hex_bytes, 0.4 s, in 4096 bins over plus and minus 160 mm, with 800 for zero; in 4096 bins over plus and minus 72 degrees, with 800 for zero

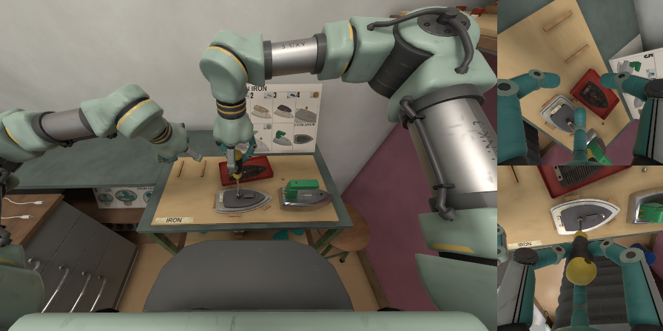R -35 334 315, 0 100 0, 80 0 -60, 24, tips 0 -19 144, 18 10 145, -18 10 145. L -198 364 381, 2 88 48, -3 -48 88, 57, tips 0 37 139, 32 -18 138, -32 -18 138. Base. Camera 560, 0 75 67, 100 0 0

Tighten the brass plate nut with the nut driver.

7F8806801801800C6FEF3800800800800800800800800800800800800800800800985800800800800800800800800800800800800
